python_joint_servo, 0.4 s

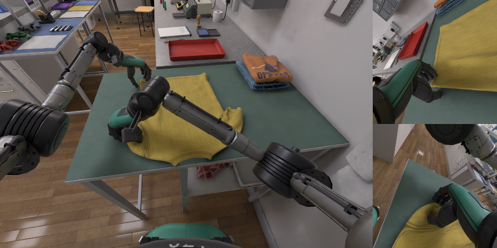R joints 51 4 -59 97 49 -76 -7, 389 180 916, 1 3 -100, 20 98 3, 44, tips 14 17 124, 21 76 125, 4 76 126, -13 77 122, -27 78 110. L joints 69 18 -29 41 64 -71 -49, 692 196 916, 4 -4 -100, -64 77 -5, 40, tips 14 -19 125, 21 -74 126, 4 -74 125, -12 -75 121, -27 -76 110. Torso joints 267. Base. Head 0 45. Camera 123 0 1315, 63 0 -77, 0 -100 0
right.servo_j([0.895, 0.061, -1.034, 1.695, 0.854, -1.324, -0.129])
right.gripper.move(0.044)
right.move_thumb(0.014, 0.017, 0.124)
right.move_index(0.021, 0.076, 0.125)
right.move_middle(0.004, 0.076, 0.126)
right.move_ring(-0.013, 0.077, 0.122)
right.move_little(-0.027, 0.078, 0.110)
left.servo_j([1.204, 0.317, -0.505, 0.714, 1.111, -1.235, -0.863])
left.gripper.move(0.040)
left.move_thumb(0.014, -0.019, 0.125)
left.move_index(0.021, -0.074, 0.126)
left.move_middle(0.004, -0.074, 0.125)
left.move_ring(-0.012, -0.075, 0.121)
left.move_little(-0.027, -0.076, 0.110)
torso.move(0.267)
base.move(0.000, 0.000, 0.000)
head.move(-0.001, 0.785)

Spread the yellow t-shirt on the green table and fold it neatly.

right.servo_j([0.890, 0.062, -1.036, 1.690, 0.853, -1.317, -0.133])
right.gripper.move(0.039)
right.move_thumb(0.015, 0.019, 0.125)
right.move_index(0.021, 0.074, 0.125)
right.move_middle(0.004, 0.074, 0.125)
right.move_ring(-0.012, 0.075, 0.122)
right.move_little(-0.027, 0.077, 0.110)
left.servo_j([1.205, 0.314, -0.505, 0.704, 1.112, -1.232, -0.869])
left.gripper.move(0.027)
left.move_thumb(0.016, -0.030, 0.122)
left.move_index(0.021, -0.069, 0.125)
left.move_middle(0.004, -0.071, 0.124)
left.move_ring(-0.012, -0.069, 0.121)
left.move_little(-0.027, -0.070, 0.110)
